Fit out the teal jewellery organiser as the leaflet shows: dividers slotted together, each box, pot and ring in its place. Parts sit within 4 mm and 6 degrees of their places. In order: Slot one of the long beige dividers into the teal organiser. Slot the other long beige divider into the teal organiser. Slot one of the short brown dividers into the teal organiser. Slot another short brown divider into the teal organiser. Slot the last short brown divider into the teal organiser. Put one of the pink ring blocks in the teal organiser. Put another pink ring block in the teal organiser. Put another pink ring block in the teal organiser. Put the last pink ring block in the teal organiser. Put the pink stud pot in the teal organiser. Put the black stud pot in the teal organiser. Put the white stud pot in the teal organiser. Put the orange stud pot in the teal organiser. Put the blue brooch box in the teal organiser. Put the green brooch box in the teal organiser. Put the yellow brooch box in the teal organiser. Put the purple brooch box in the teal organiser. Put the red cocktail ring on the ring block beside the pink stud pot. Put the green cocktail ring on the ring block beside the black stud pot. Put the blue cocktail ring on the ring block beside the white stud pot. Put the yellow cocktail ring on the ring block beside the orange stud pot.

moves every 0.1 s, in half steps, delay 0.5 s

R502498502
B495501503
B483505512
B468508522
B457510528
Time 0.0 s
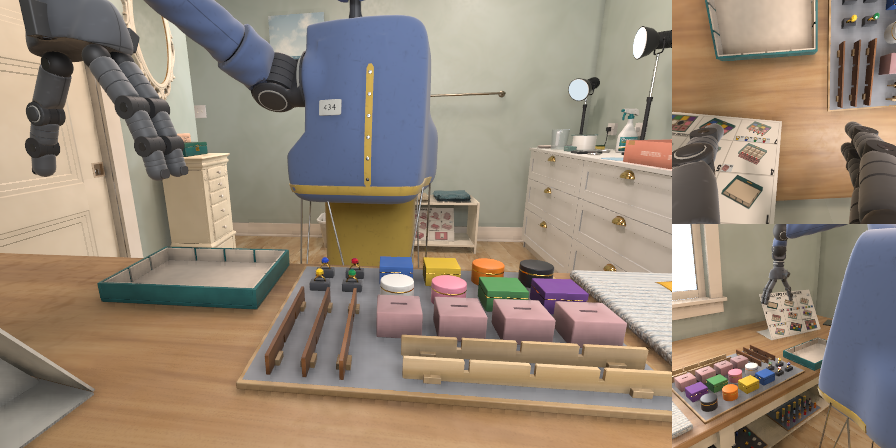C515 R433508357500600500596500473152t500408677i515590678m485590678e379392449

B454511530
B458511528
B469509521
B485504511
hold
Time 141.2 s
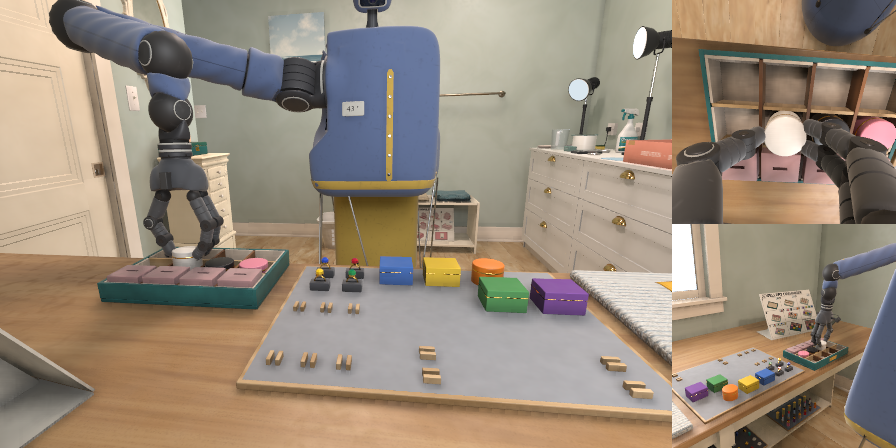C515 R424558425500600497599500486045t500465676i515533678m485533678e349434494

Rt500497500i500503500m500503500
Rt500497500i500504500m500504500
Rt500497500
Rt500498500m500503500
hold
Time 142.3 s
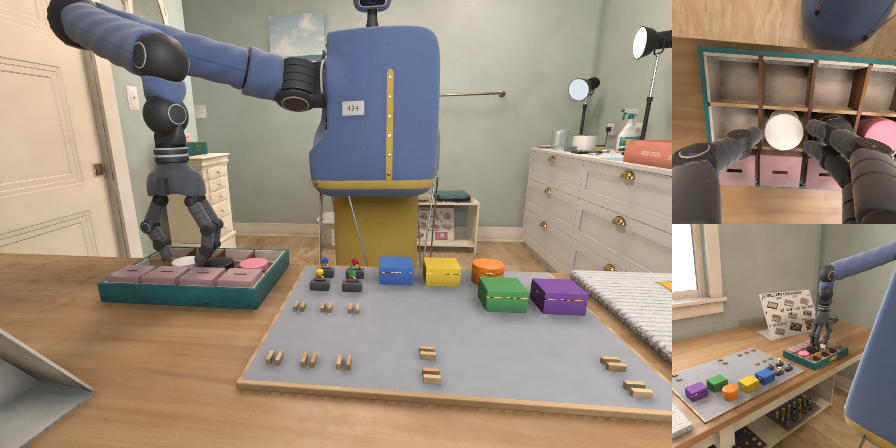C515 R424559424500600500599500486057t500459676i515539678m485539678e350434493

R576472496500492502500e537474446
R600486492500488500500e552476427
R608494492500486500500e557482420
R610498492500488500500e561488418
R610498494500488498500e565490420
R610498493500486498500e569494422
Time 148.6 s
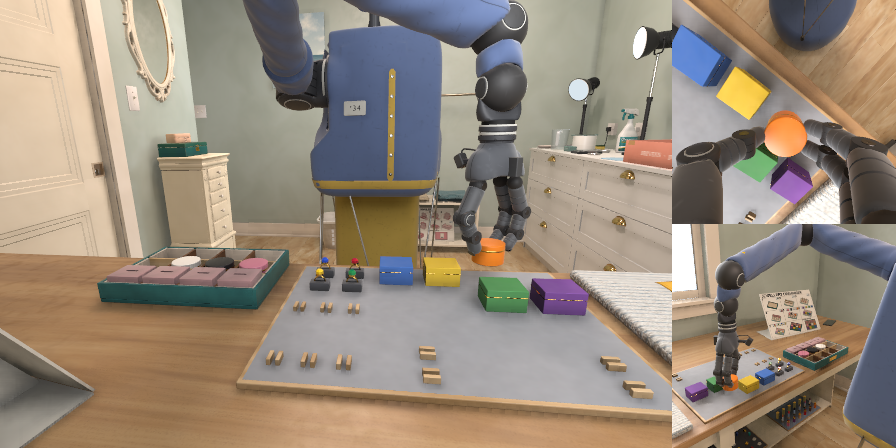C515 R568548410500600499589500545046t500466676i515534678m485533678e466419420

R397500512498512500500e399500528
R397500512498512500500e398502532
R397498512498512500500e398504538
R397500512498510502500e400508540
R396500510498510502500e401506546
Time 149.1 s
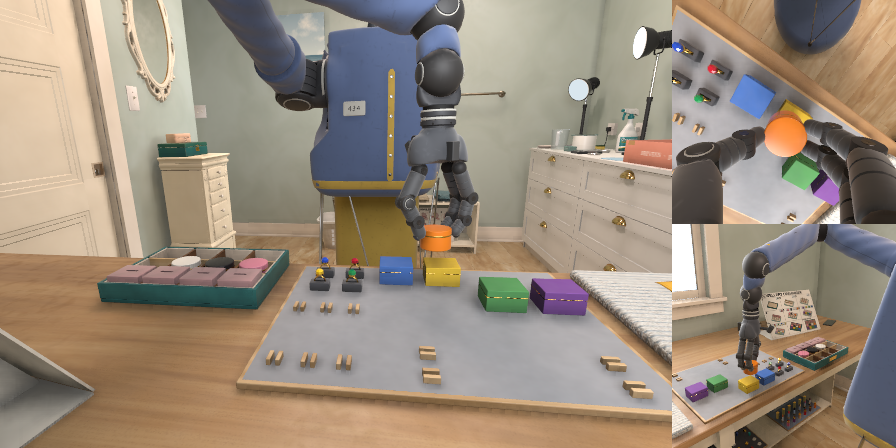C515 R540546413502600497593500536046t500466676i515534678m485533678e437417426

R397498512498512500500e401504554
R397500514498512500500e399508558
R397500512498512500500e403512562
R397500512498512502500e406514566
R397498512498510502500e408514572
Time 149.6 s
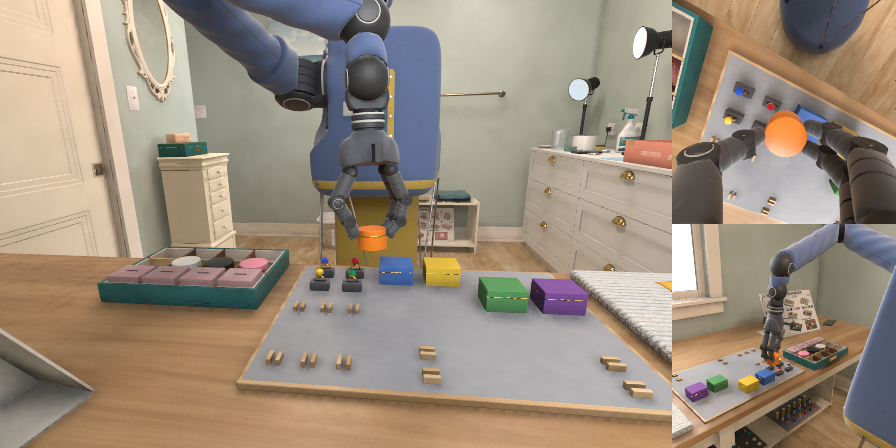C515 R511546417502600494597500525046t500466676i515534678m485533678e408417438

R397498512498512502500e408516578
R397500512498512502500e411520581
R397500512496512502500e415522585
R397498512496512502500e419522589
R397498512498512500500e425528593
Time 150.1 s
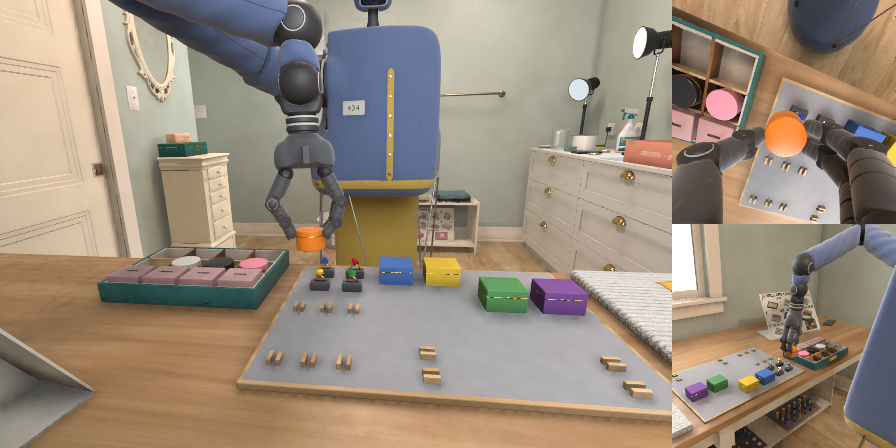C515 R484547420502600492599499515046t500466676i515534678m485533678e387419452

R397500512498510502500e426530597
R397498512496510502500e436530596
R397498512496512502500e440534598
R397498512498512502500e446536597
R399500512498512502500e453538593
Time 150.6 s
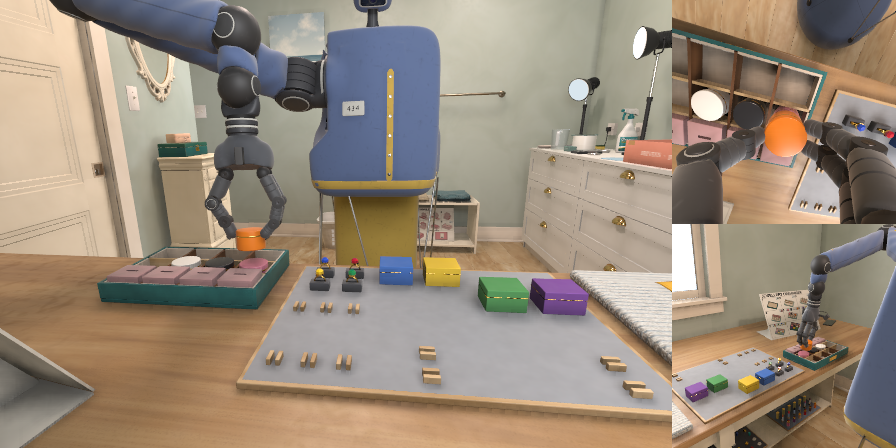C515 R452547423501599489600499503046t500466676i515534678m485533678e359426481

R409500511496512502500e461534586
R422504509498510502500
R448512507498506502500
R472516504
R488514501
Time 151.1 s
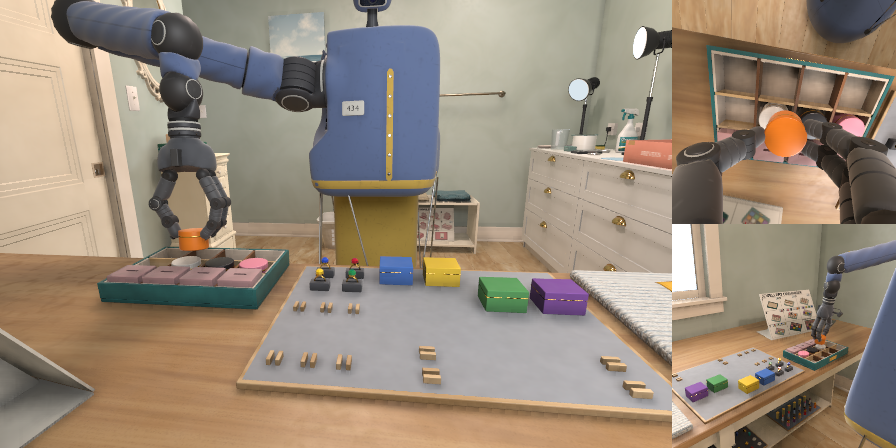C515 R422548427500599487600499493046t500466676i515534678m485533678e343435508

R498508500
R502504502
hold
R502498502
R502498502
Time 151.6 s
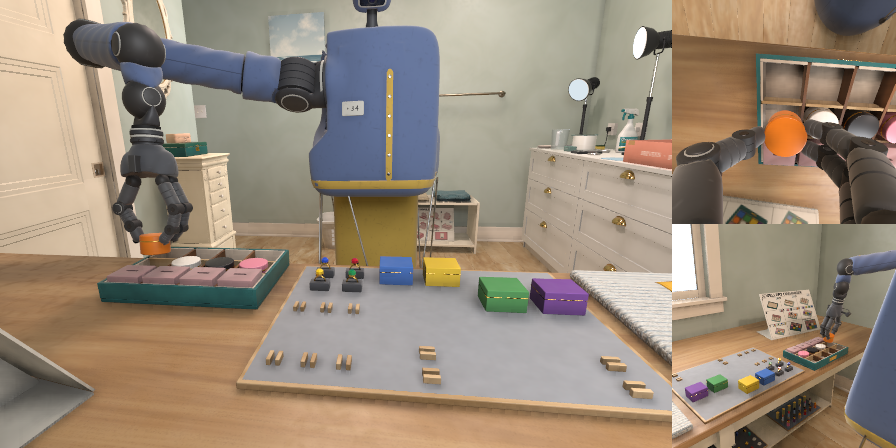C515 R406551428499599485599499487046t500466676i515534678m485533678e338441519

hold
hold
hold
hold
hold
R504496502
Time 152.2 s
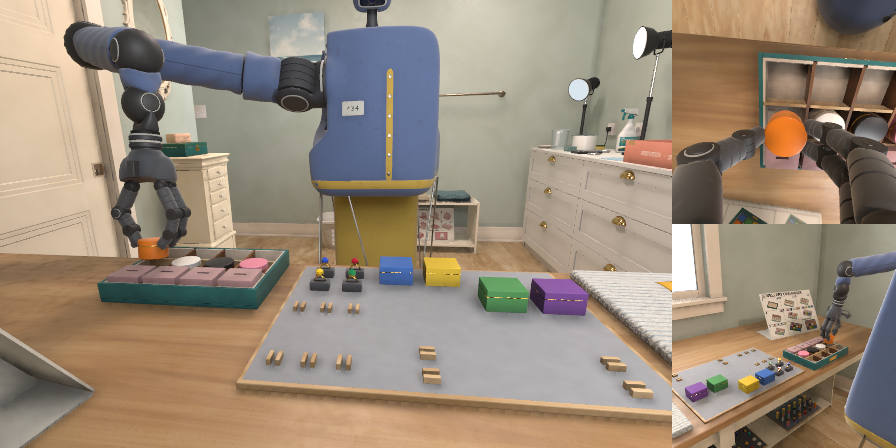C515 R406553429498599485599500487046t500466676i515534678m485533678e338441519

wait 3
R502502500
R502508500500502500500
R502512500
R502512502
R502506506502500500500
R502502506504500500500
R502500500512500499500
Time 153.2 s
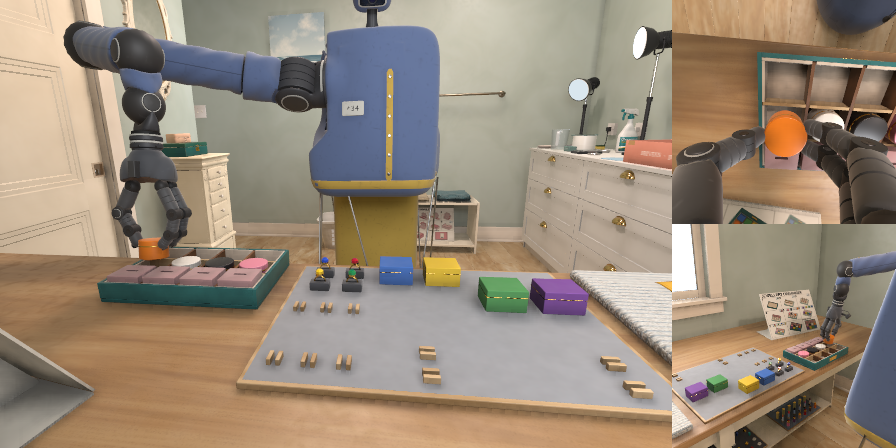C515 R406553428498599485599500487046t500466676i515534678m485533678e338442519

R502502494518500499500
R502506492518500497500
R502506494514500497500e512490469
R502506496508500500500
R502506498t500516496i500487497m500487497
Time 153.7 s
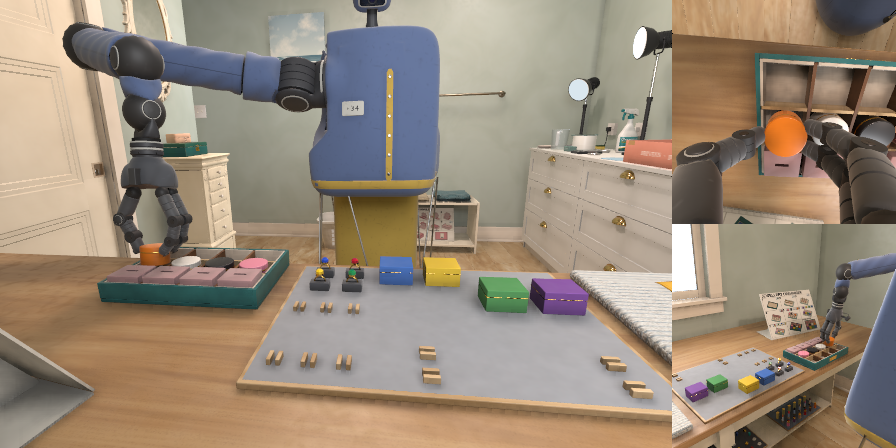C515 R406557429498599488599500486046t500466676i515534678m485533678e339442515

Rt500506499i500495499m500495499
Rt500499500i500501500m500501500
Rt500498500i500502500m500502500
Rt500497500i500503500m500503500
Rt500497500i500504500m500504500
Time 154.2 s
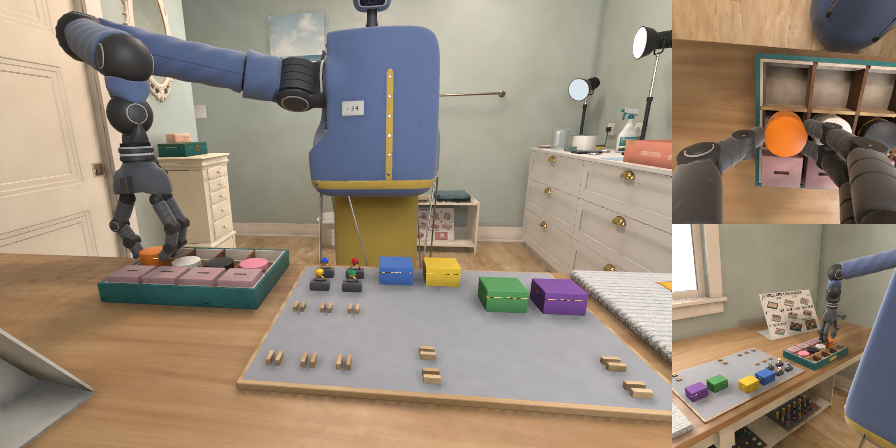C515 R406559427500600501599500486046t500465676i515534678m485533678e342439507

hold
Rt500498500i500502500
hold
Rm500501500
hold
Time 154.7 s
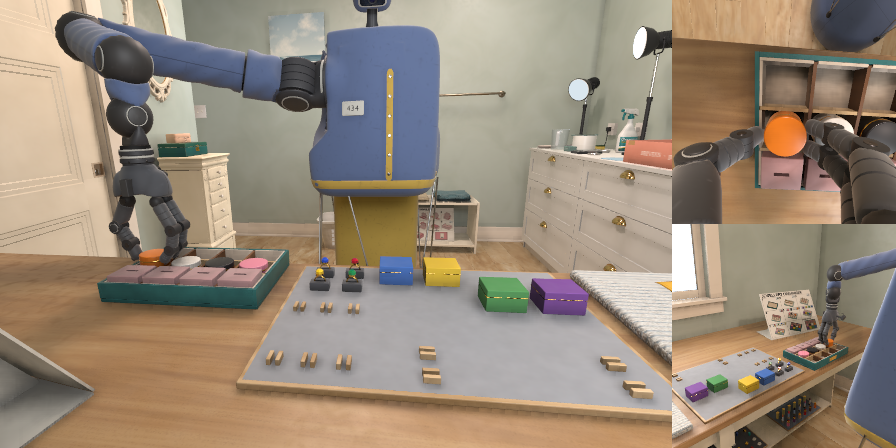C515 R406559427500600500599500486052t500462676i515537678m485536678e342439507

hold
R506478502
R514462501500496500500t500497500i500503500m500502500
R544462497500484500500
R576474497500472500500i500502500m500502500e525474452
R598486494500464502500e536470432
R608494492500462500500e543474421
R612498491500460500500e547480417
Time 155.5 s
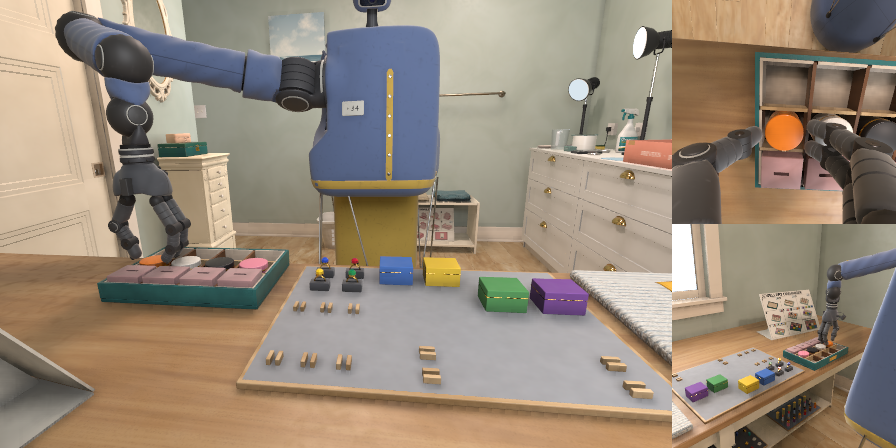C515 R406557427500600500599500486057t500460676i515539678m485539678e343438507

R610498494500460500500e549482419
R610498493500460498500e555484421
R610498493500460498500e561484420
R610498493500460498500e567488420
R612498491500460498500e569490422
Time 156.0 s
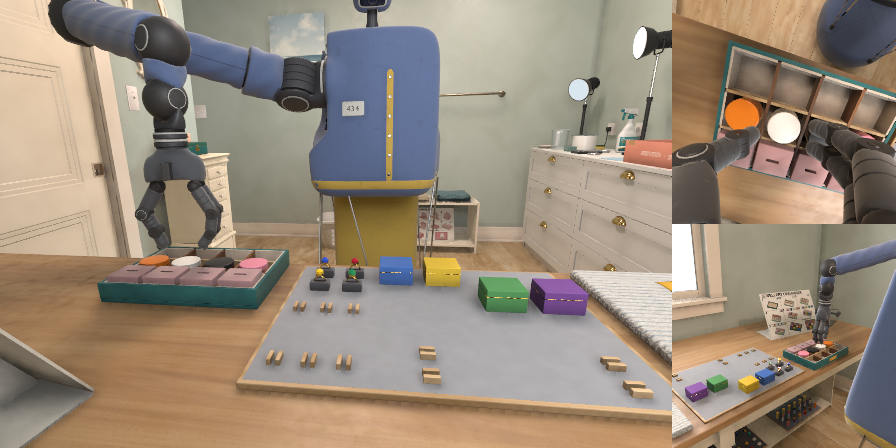C515 R427552425500600500599500512062t500457676i515541678m485541678e351431492

R610498493500460498500e574492425
R610498493500460498500e576492429
R610498493500460498500e580494431
R610498493500460498500e582496435
R610498493500460498500e587498439
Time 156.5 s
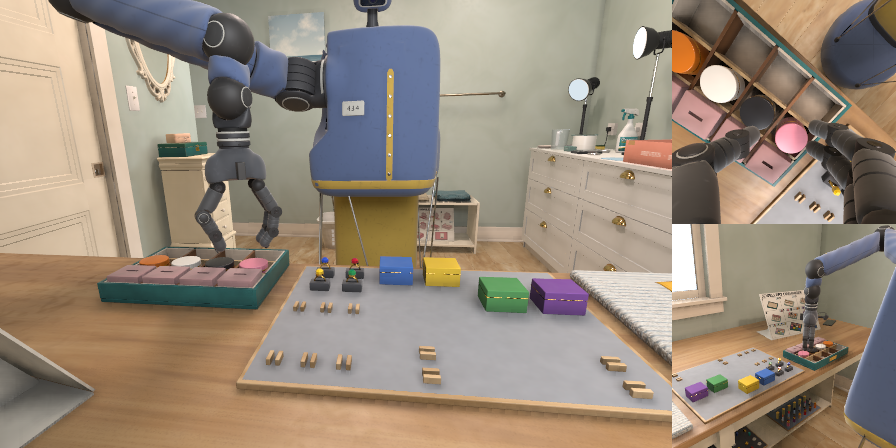C515 R460553422499600500585501552062t500457676i515541678m485541678e373424463

R610500493500462500500e591500441
R612498493498462498500e593500446
R610498493498460498500e591500453
R600498494500462498500e586498461
R590498495500468498500e578502467
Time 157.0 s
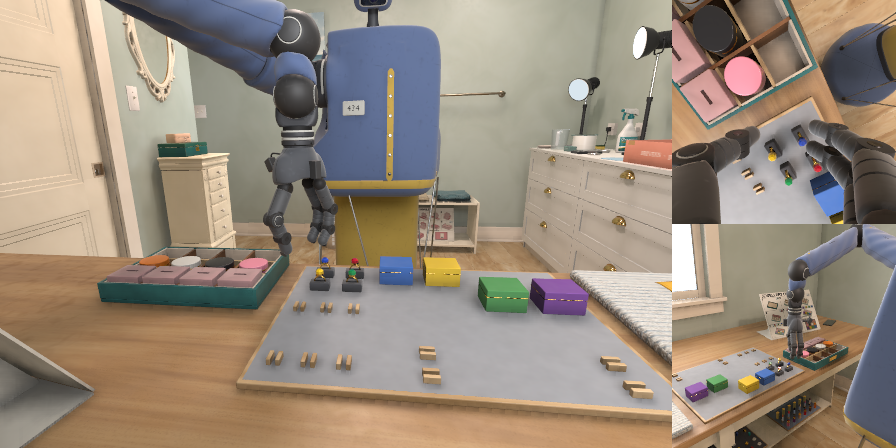C515 R490553419500600500559500581062t500457676i515541678m485541678e398420442

R570498496500476500500
R548498497500484500500
R528498500498490498500
R516498501498494498500
R510498501
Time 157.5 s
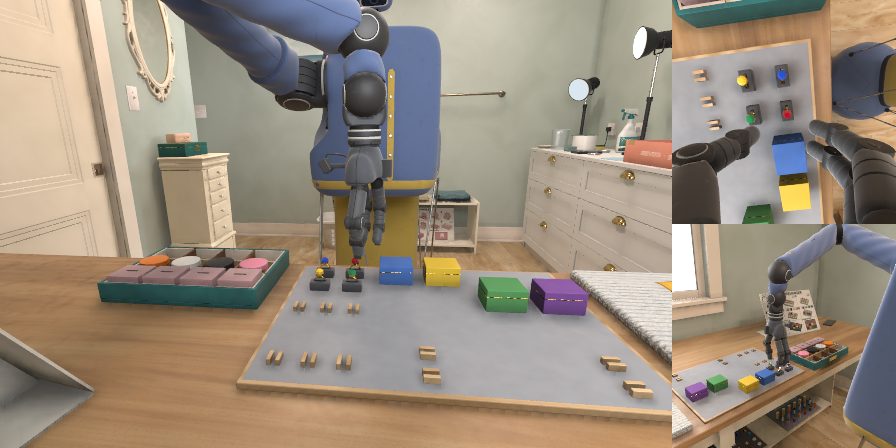C515 R518553417500600500526500597062t500457676i515541678m485541678e425419429

R508498500500498500500
hold
hold
R502498502
hold
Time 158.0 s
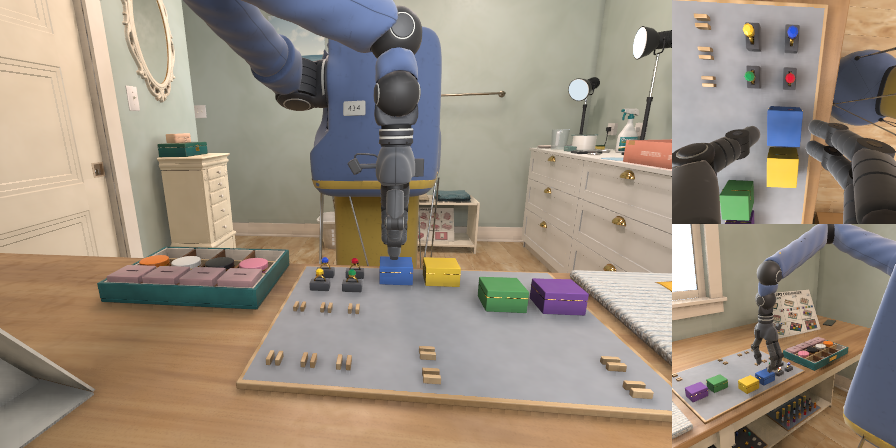C515 R528553416500600500514500599062t500457676i515541678m485541678e432419427

hold
R502508502
R502520504
R502528504500498500500
R500532502
R500528502
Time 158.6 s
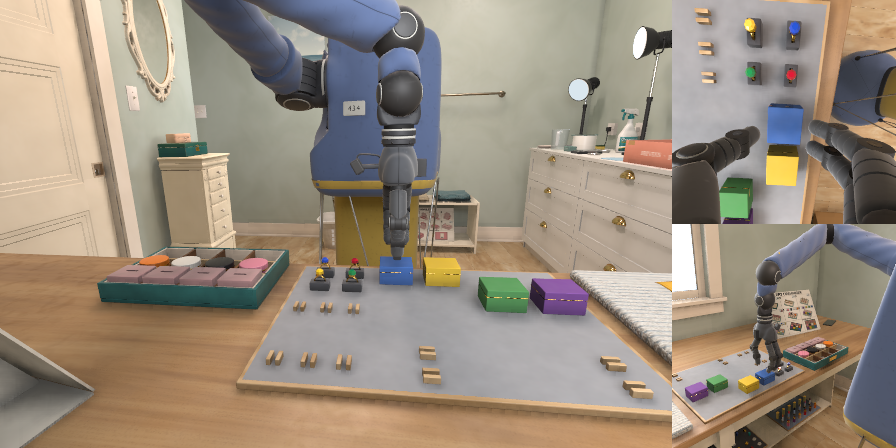C515 R529553416500600500513500599062t500457676i515541678m485541678e432419426

R500520502t500504500i500496500m500496500
R500510502t500505500i500495500m500495500
Rt500505500m500495500
Rt500505500i500495500m500495500
R502498502t500501500i500499500m500499500
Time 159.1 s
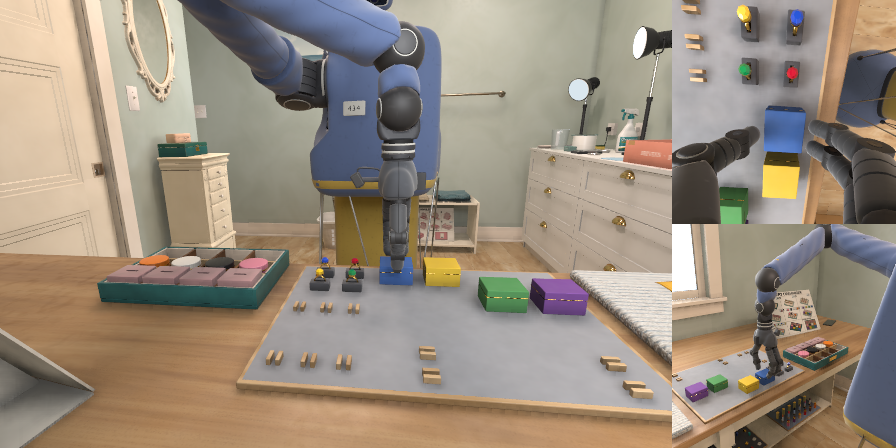C515 R529561416500600500513500599062t500457676i515541678m485541678e433425424

Rt500508498i500494499m500494499
R502496502t500517495i500488497m500488497e500494502
R502480502t500522494i500484496m500483496
R502458502
R498434502t500521494i500483496m500482496
R488422505
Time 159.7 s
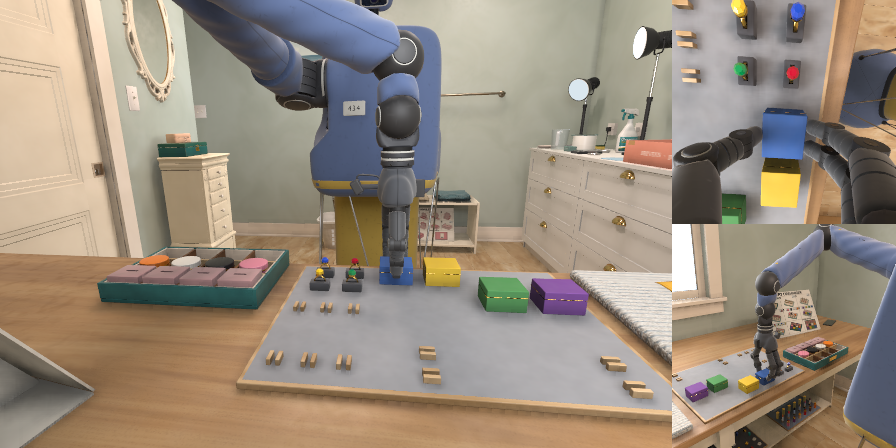C515 R528562416500600500513500599053t500462677i515537678m485537678e433426424

R455438513500500502500e454454535
R419468521498500504500
R401488524496500504500
R397498524496500504500
R397500526498500506500e417496545
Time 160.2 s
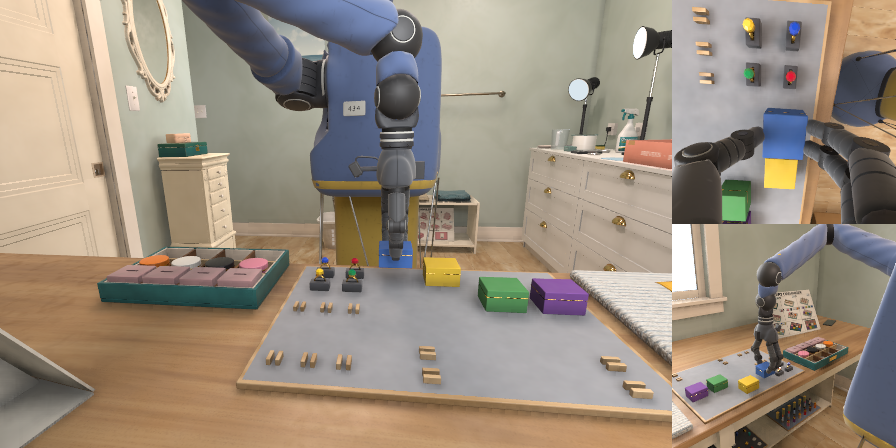C515 R527550416500600500513500599049t500464676i515536678m485536678e430417428

R397500526498500506500e421494549
R397500526496500506500e417498553
R397500526496502506500e415504557
R397500526498500506500e415508561
R395500526498500506500e416508567
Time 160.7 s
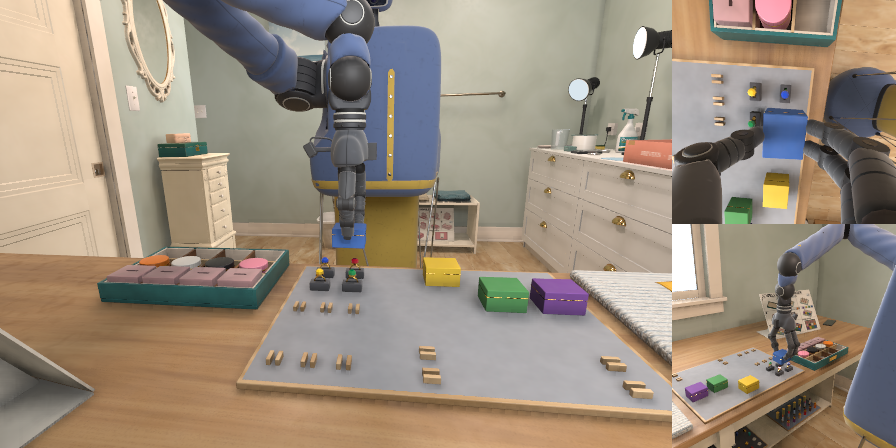C515 R504546422498600497513503599049t500464676i515536678m485536678e412413438

R397500526496502506500e416510571
R399500526496500506500e418516575
R397500524496500506500e419518581
R395500526496502506500e419522587
R397498526496502506500e421528593
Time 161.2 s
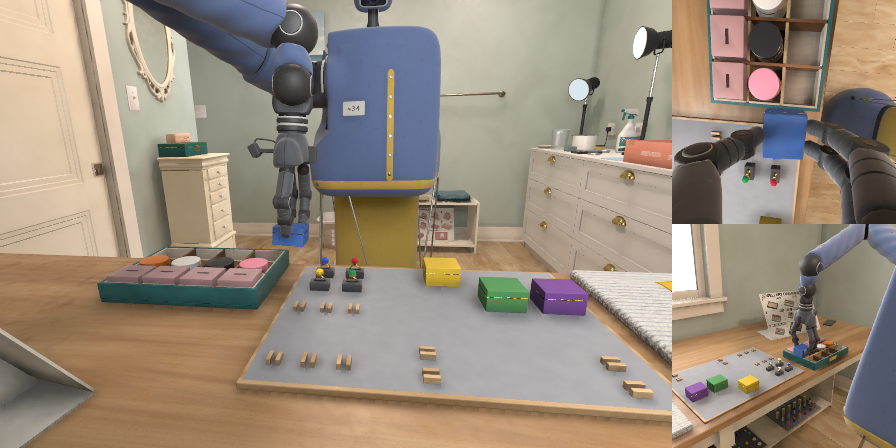C515 R471547430493600494513507599049t500464676i515536678m485536678e384413458

R397498526496500506500e424534599
R397500526496500506500e428538602
R397500524496500508500e434538602
R407502522e444542596
R421502519498502506500e451542585
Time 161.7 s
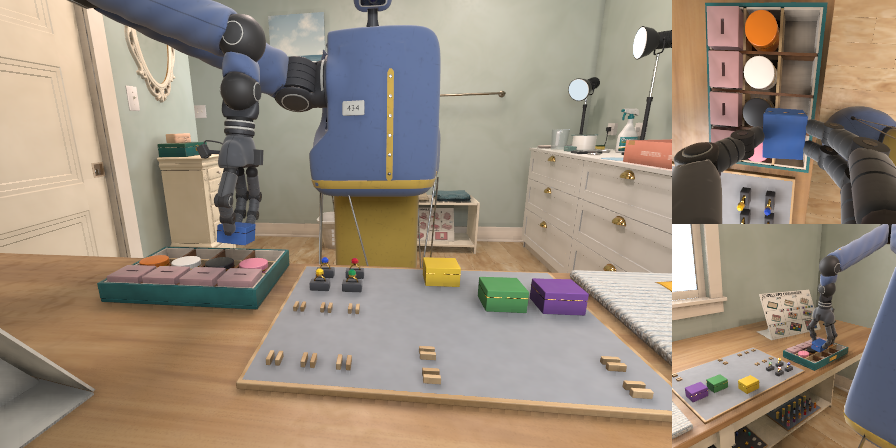C515 R442547437489599490513511599049t500464676i515536678m485536678e361418482

R443506513e467534560
R466510508498500504500e482526535
R484512505e491518517
R494508502
R500504500
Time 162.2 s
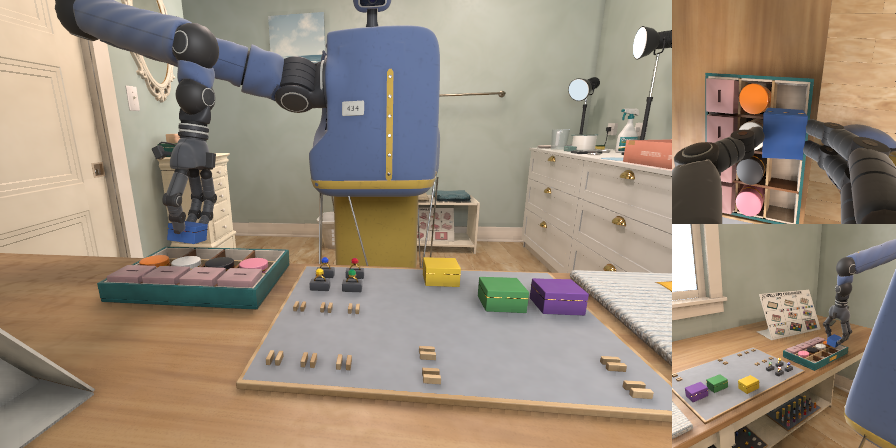C515 R415549443486598488513514598049t500464676i515536678m485536678e344428509

hold
hold
hold
hold
hold
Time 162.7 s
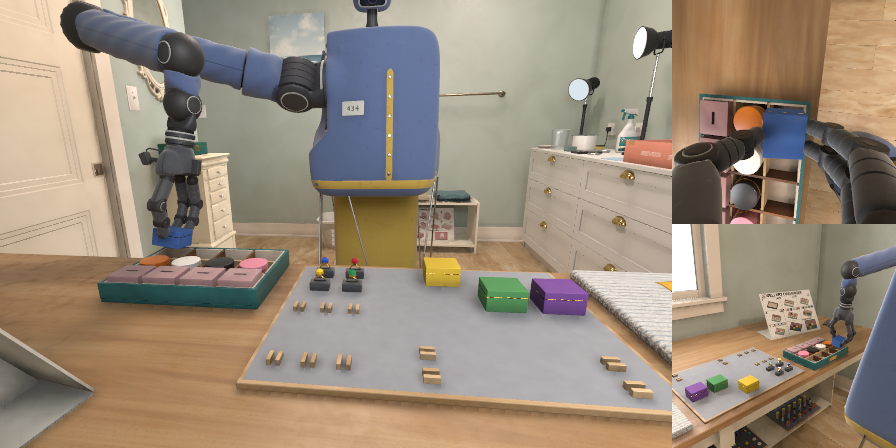C515 R410552445484598488512514598049t500464676i515536678m485536678e342432514

R502498502
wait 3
R500502500
R500510498500500502500
R500514498
R502512500502500500500
R506506506502500498500
R508502508504500494500
R502502502509500487500
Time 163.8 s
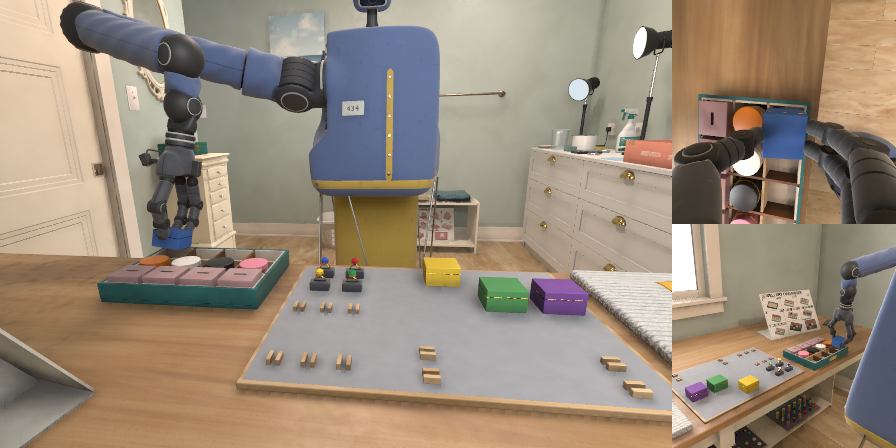C515 R410553444484598488512514598049t500464676i515536678m485536678e342432513

R494506494515500481500
R490510493515500481500
R492510492511500483500t500515496i500487497m500487497
R496504496t500505499i500496499m500495499
R500498500502500498500t500499500i500501500m500501500
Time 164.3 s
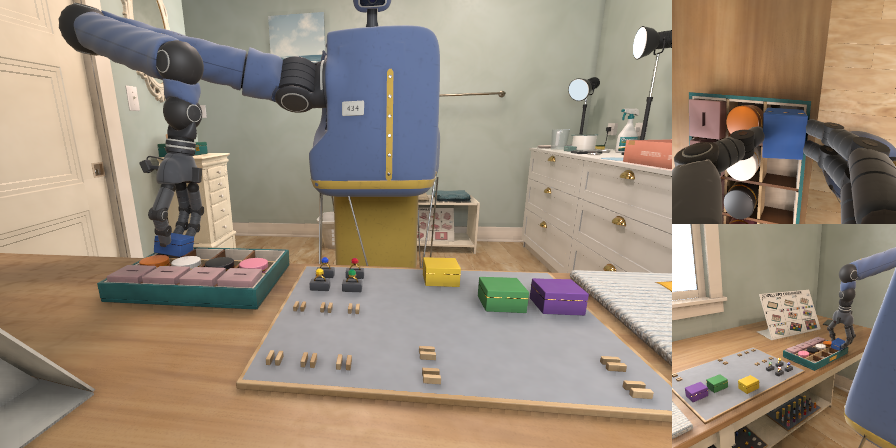C515 R410556445487599491513511599049t500464676i515536677m485535678e341435514

Rt500498500i500502500m500502500
Rt500498500i500503500m500503500
Rt500498500i500503500m500503500
Rt500498500
Rm500502500
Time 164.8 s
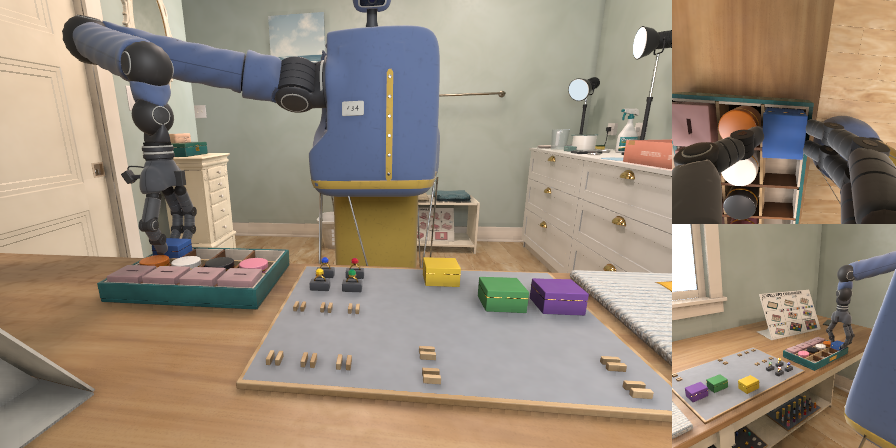C515 R408559443500600501513499599051t500463676i515536678m485536678e339438517

hold
Rt500499500
hold
hold
R506480500
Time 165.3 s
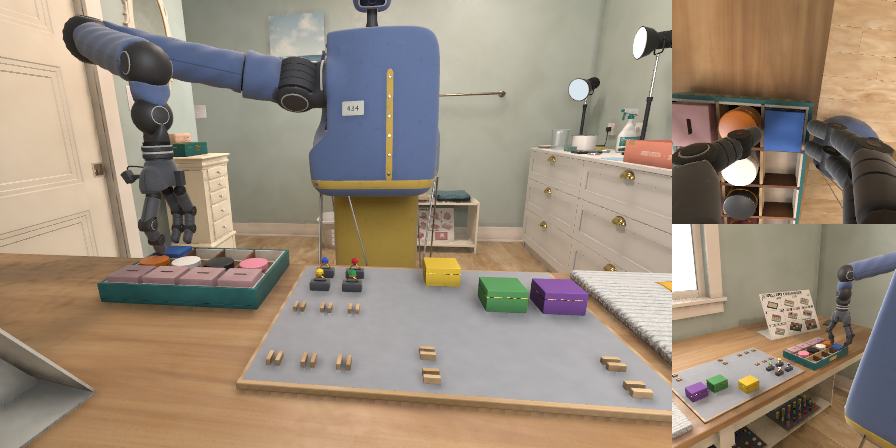C515 R408559443500600501513499599059t500459676i515540678m485540678e339438517

R516464497t500499500i500502500m500501500e504482500
R543466489e516470469
R573476478e530464432
R592488471e541464409
R602496468e546472403
R604498470e550476405
R604496470e557478406
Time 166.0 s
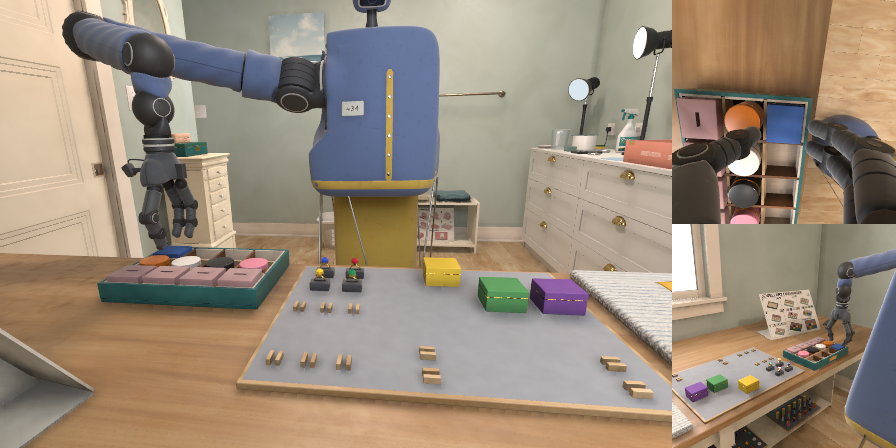C515 R411554442500600500514500599060t500458676i515541678m485541678e340436517

R604496468e561480408
R604498468e565484410
R602498468e565488416
R604498468e569494418
R604498468e571496422
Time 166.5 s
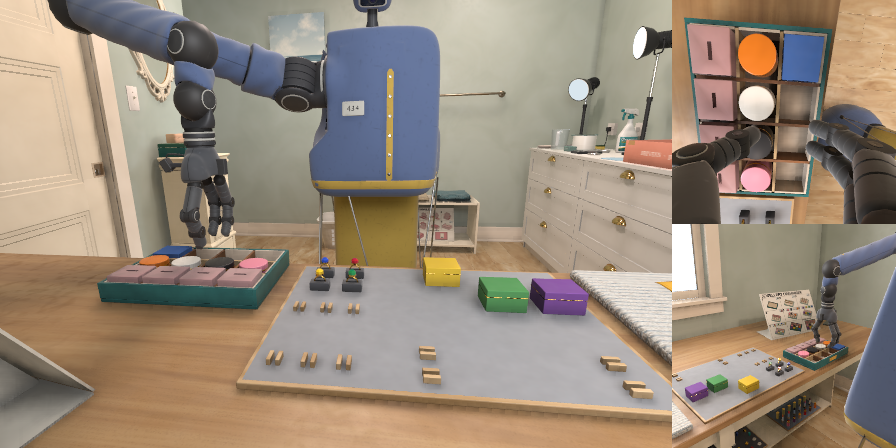C515 R439552433499600501514499599061t500458676i515542678m485541678e357424486

R604498468e572496428
R602498468e576500431
R602498468e578500435
R602498468498500498500e581502439
R602498470e581504443
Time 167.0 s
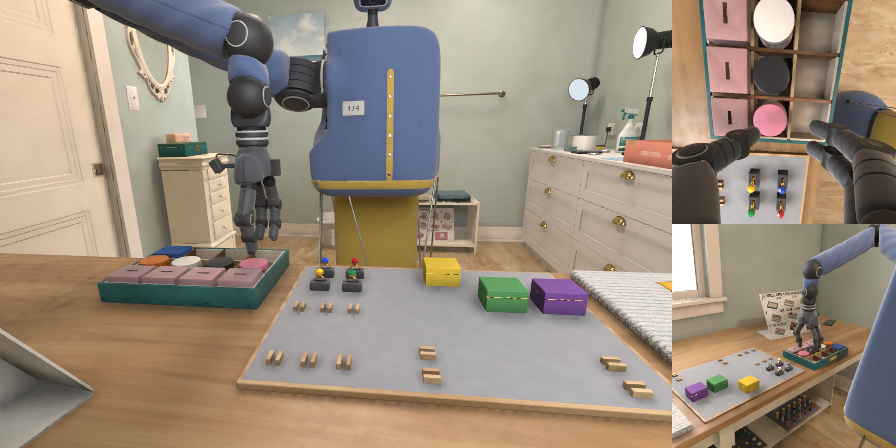C515 R467552423499600501514499599061t500458676i515542678m485541678e378419459

R604498470e583506447
R604498468e583508451
R604498468e583508455
R604498470e588512457
R602498470e588512461
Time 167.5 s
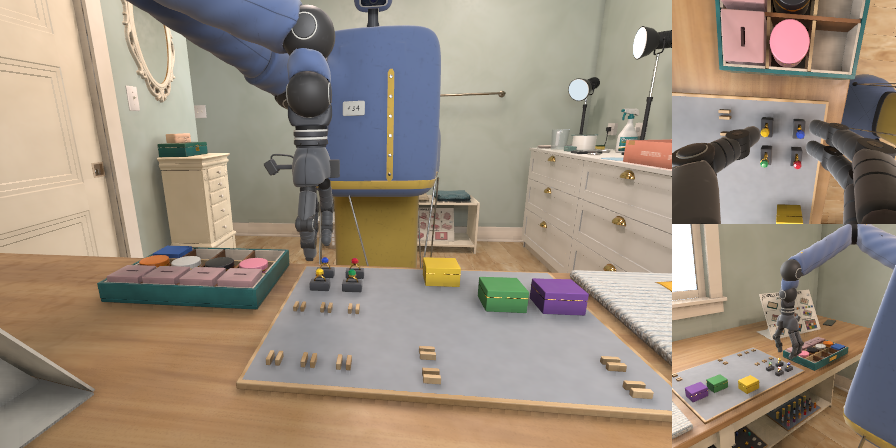C515 R495553413499600501514499599061t500458676i515542678m485541678e403418440

R602498468e588510467
R602498468e590512471
R602498470e591516473
R604498468e591514477
R602498468e591514481
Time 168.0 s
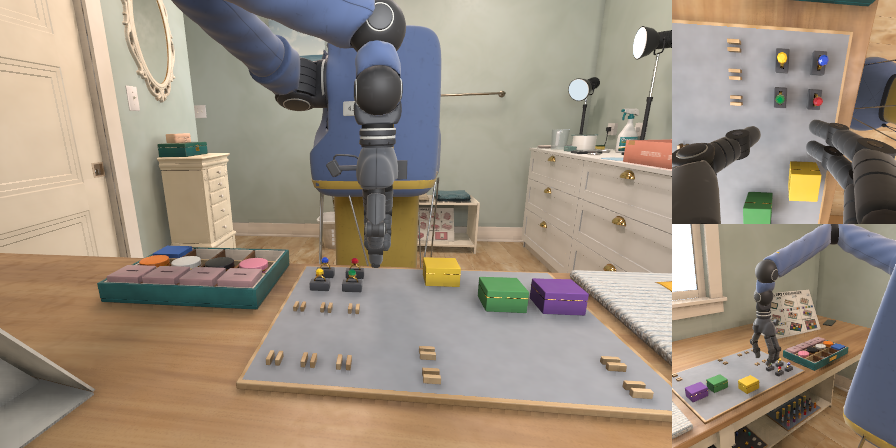C515 R524553404500600501514499599061t500458676i515542678m485541678e429419427

R593498472e583514485
R581498477e574514490
R561500482e556514493
R543498487e540510496
R528496492e524504499
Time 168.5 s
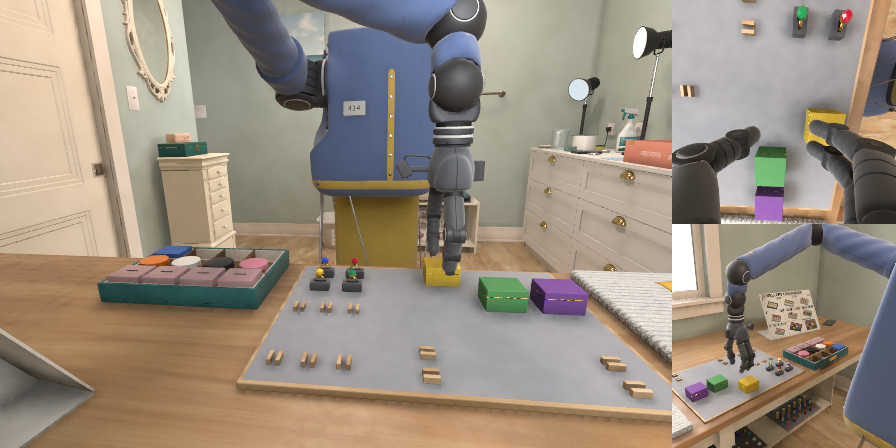C515 R552553394500600501513499599061t500458676i515542678m485541678e456422420

R518498497
R510498499
R506498500
hold
hold
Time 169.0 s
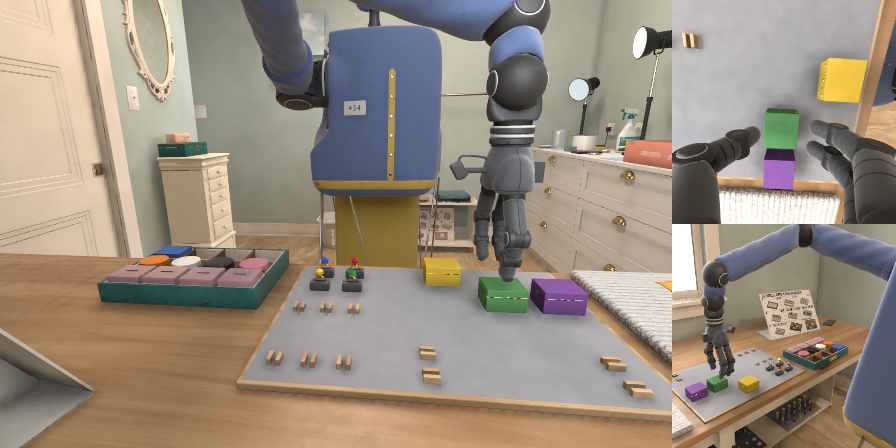C515 R567553389500600500513500599061t500458676i515542678m485541678e471424419

hold
hold
hold
hold
hold
R500498502
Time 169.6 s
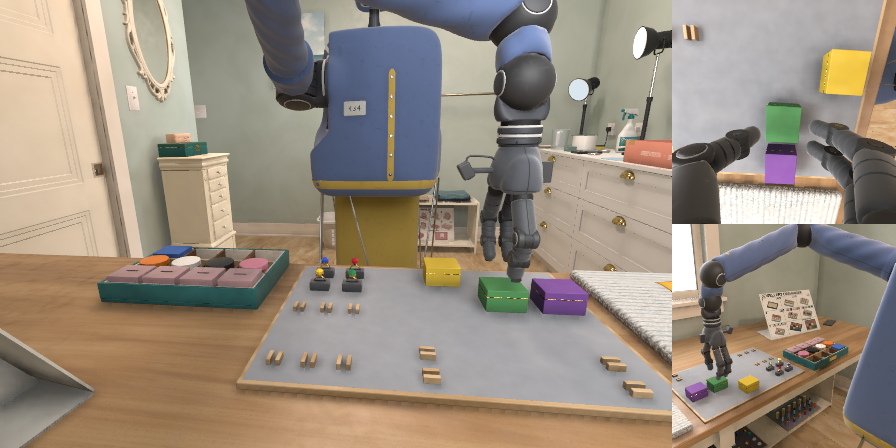C515 R568553388500600500513500599061t500458676i515542678m485541678e472424418

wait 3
R500510500500498500500
R498522498
R498530500500498500500
R498532500
R500530502
R502522502t500503500i500497500m500496500
R502510502t500504500i500496500m500495500
R502502502t500504500m500495500
